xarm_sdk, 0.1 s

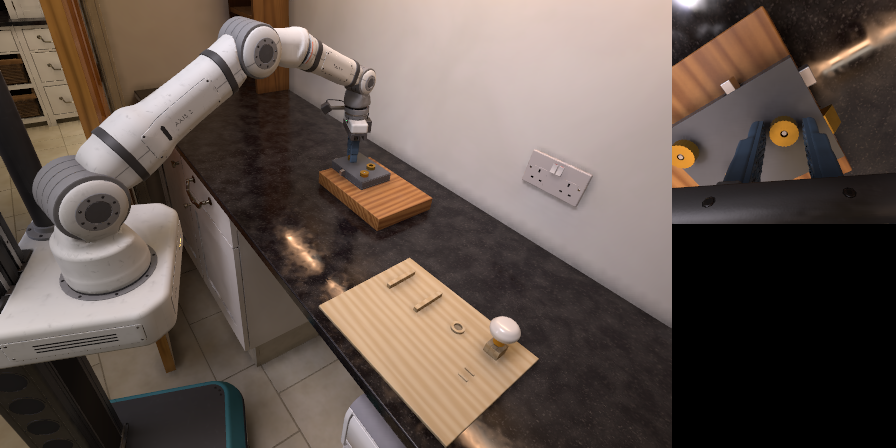R 652 387 89, 0 0 -100, 7 100 0, 31. Base. Camera 306 -626 631, 24 76 -60, 97 -25 7
arm.set_servo_cartesian([651.7, 386.5, 89.0, -179.9, 0.0, 176.0])
arm.set_gripper_position(243)
base.move(0.0, 0.0, 0.0)

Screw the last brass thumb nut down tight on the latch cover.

arm.set_servo_cartesian([652.0, 386.7, 89.8, -179.9, 0.0, 175.5])
arm.set_gripper_position(127)
base.move(0.1, 0.0, 0.0)
